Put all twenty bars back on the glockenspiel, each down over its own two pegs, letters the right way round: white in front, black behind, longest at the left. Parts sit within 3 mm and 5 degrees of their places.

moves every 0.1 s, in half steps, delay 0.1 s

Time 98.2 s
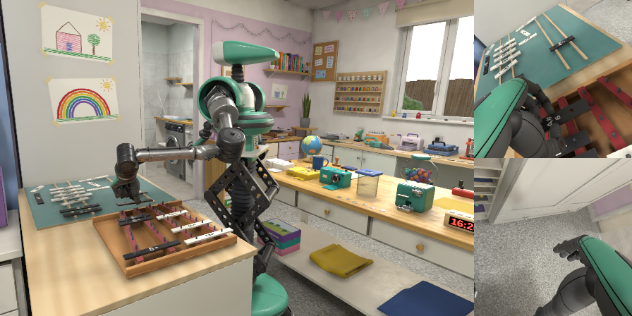C512 R449593691525597505407523530096t515488623i521606624m504606625r487607622l472604602e535575668 L421592483517597515561501421008t518470607i518438609m507455563r490457556l478458551e495538495

L548506404
L543512417
L530518443
L516520469
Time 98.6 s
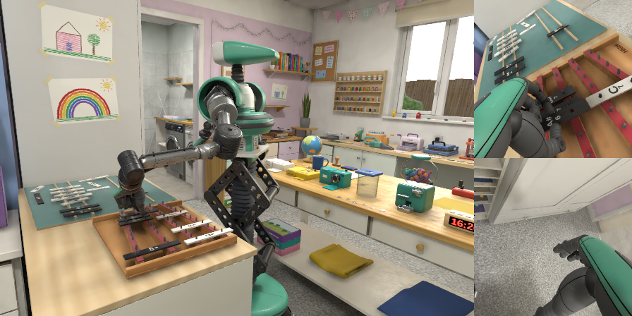C512 R449593691525597505407523530096t515488623i521606624m504606625r487607622l472604602e535575668 L431594464517597515562501421008t518470607i518438609m507455563r490457556l478458551e491535493

L507514487
hold
hold
hold
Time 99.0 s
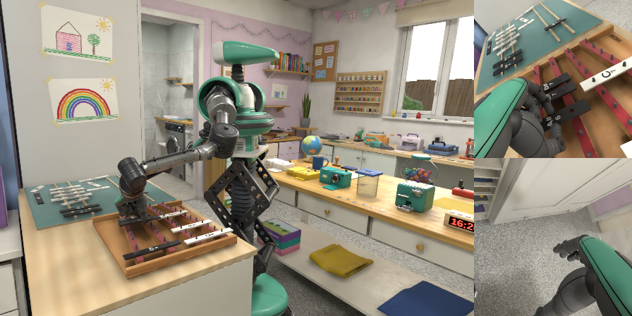C512 R449593691525597505407523530096t515488623i521606624m504606625r487607622l472604602e535575668 L432596462518597514561500421008t518470607i518438609m507455563r490457556l478458551e490535493

L498504502503502496500
L495508503503504495500
L496508501503504496500
L498508500
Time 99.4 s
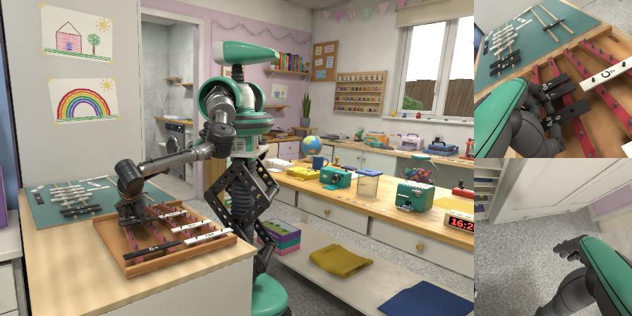C512 R449593691525597505407523530096t515488623i521606624m504606625r487607622l472604602e535575668 L432598462521597516560500420008t518470607i518438609m507455563r490457556l478458551e487535492

L500510500
L500510500
L500512500
L500512500
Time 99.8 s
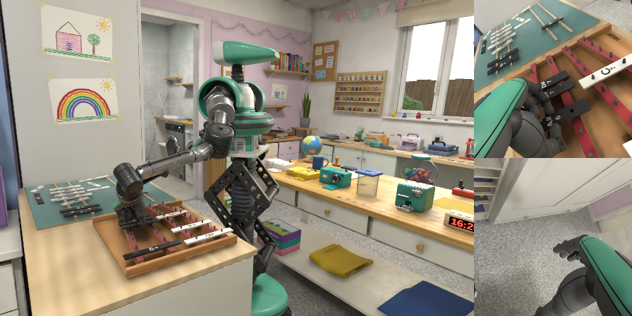C512 R449593691525597505407523530096t515488623i521606624m504606625r487607622l472604602e535575668 L432600462521597516559500419008t518470607i518438609m507455563r490457556l478458551e486535493

L500512500
L500508500t499494497i502509495
L500504500t500498499i501503499
Lt500501500i500499500
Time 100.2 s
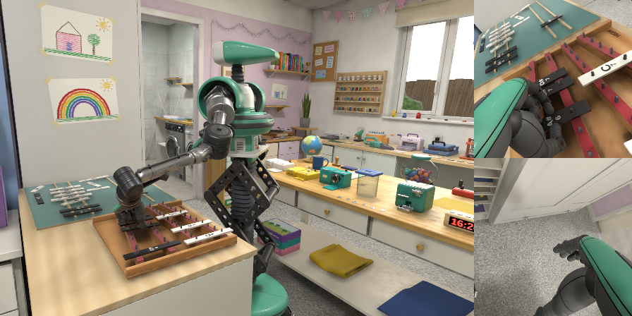C512 R449593691525597505407523530096t515488623i521606624m504606625r487607622l472604602e535575668 L432602462521597516559500420008t518470607i518438609m507455563r490457556l478458551e485536493

Lt500502500
Lt500503501i499497500
Lt499505500i499493499m500501504r500502502l500501501
Lt499502499i499495499m500501507r500501504l501502505
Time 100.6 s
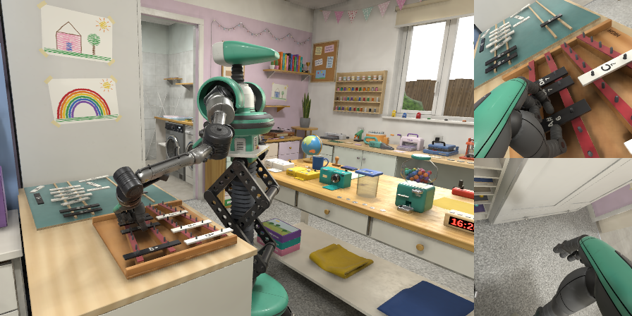C512 R449593691525597505407523530096t515488623i521606624m504606625r487607622l472604602e535575668 L432602462521597516559500419013t518473607i517435609m507456564r490458557l478459551e485536493

Lm500501507l500501504
Lm500500506r500501506l500501503
Ll500500502
Lm500500503r500501504
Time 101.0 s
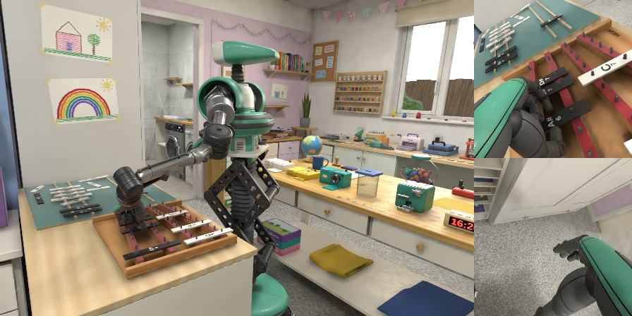C512 R449593691525597505407523530096t515488623i521606624m504606625r487607622l472604602e535575668 L432602462521597516559500419014t517474606i517432608m507457573r490460563l478460556e485536493

Ll501500502
Lr500500502
Ll500500502
L500490500
L500480500l500500501
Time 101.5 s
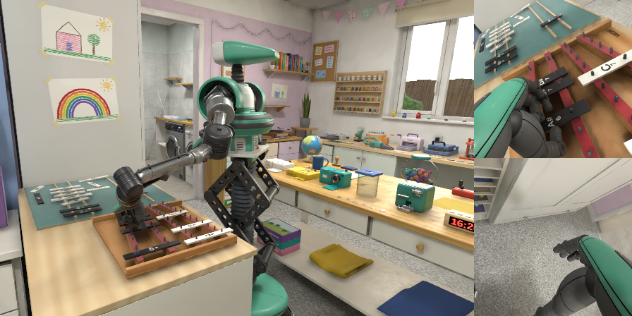C512 R449593691525597505407523530096t515488623i521606624m504606625r487607622l472604602e535575668 L432601462521597516559500420014t517474606i517432608m507457574r490460566l478460559e485536493

L502466500
L502454502
L502460502e515484495
L500474500500500498500l501501501
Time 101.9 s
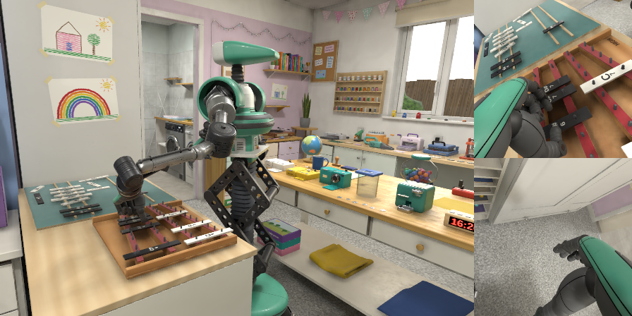C512 R449593691525597505407523530096t515488623i521606624m504606625r487607622l472604602e535575668 L432594462520597516559500420014t517474606i517432608m507457574r490460566l478460559e488535492

L498486500
hold
hold
hold
B502498500
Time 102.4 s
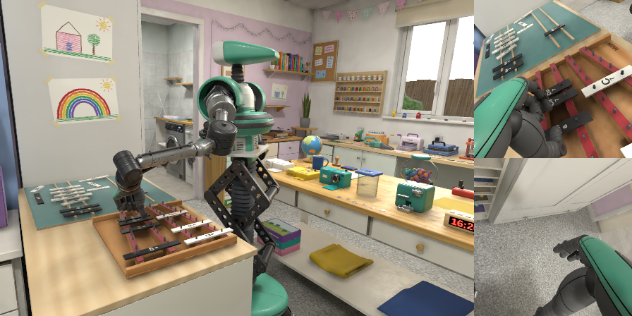C512 R449593691525597505407523530096t515488623i521606624m504606625r487607622l472604602e535575668 L432592462521596516559500420014t517474606i517432608m507457574r490460566l479461560e488533492

B509494500
B518487501
B526481502
B534476503
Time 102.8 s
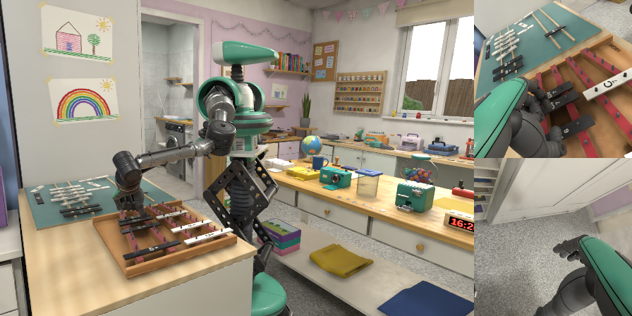C512 R446592695525597506407522530096t515488623i521606624m504606625r487607622l472604602e530575675 L429592467521596516560501420014t517474606i517432608m507457574r490460566l479461560e484533498

B540472503
B543469504
B544468504
B543469504
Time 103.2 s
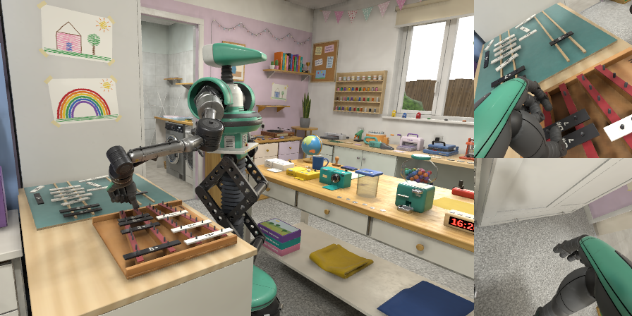C512 R432593713525597505407523529096t515488623i521606624m504606625r487607622l472604602e516575693 L417592484521596516560500420014t517474606i517432608m507457574r490460566l479461560e472533516

B540471503
B535474503
B528479502
B520486501
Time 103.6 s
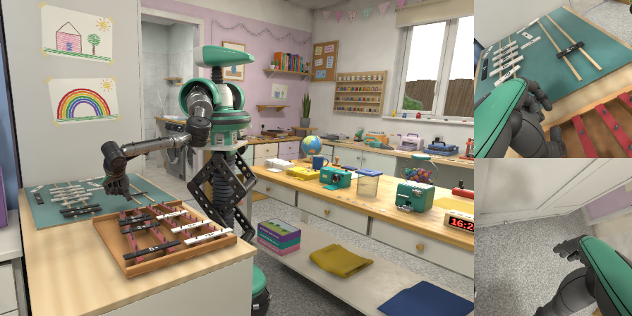C512 R419593729525597505407523528096t515488623i521606624m504606625r487607622l472604602e504575709 L406591500521596516561500421014t517474606i517432608m507457574r490460566l479461560e462533531

B511493501
hold
hold
hold
